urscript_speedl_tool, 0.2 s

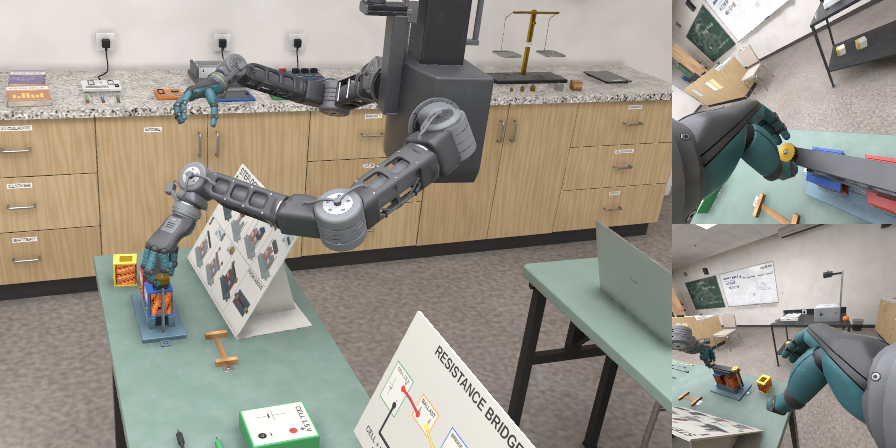R -324 677 2092, 11 69 -71, -89 -25 -38, 69, tips 15 5 124, 21 88 126, 4 89 125, -12 89 122. L -318 864 1547, -2 100 -3, 50 4 86, 38, tips 16 -20 124, 24 -73 125, 6 -73 125, -10 -40 66. Base. Camera 1024, 3 42 91, 100 -8 0

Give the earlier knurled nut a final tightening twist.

speedl(in_tool([0.000, 0.000, 0.000, 0.00, 0.00, 0.00]), a=5) # right
rq_move(73) # right
set_thumb([0.000, 0.000, 0.000]) # right
set_index([0.000, 0.000, 0.000]) # right
set_middle([0.000, 0.000, 0.000]) # right
set_ring([0.000, 0.000, 0.000]) # right
speedl(in_tool([0.000, 0.000, 0.000, 0.00, 0.00, 0.00]), a=5) # left
rq_move(175) # left
set_thumb([-0.004, -0.024, 0.000]) # left
set_index([0.000, 0.020, 0.000]) # left
set_middle([-0.003, 0.022, 0.000]) # left
set_ring([0.000, 0.000, 0.000]) # left
set_base([0.000, 0.000, 0.00])
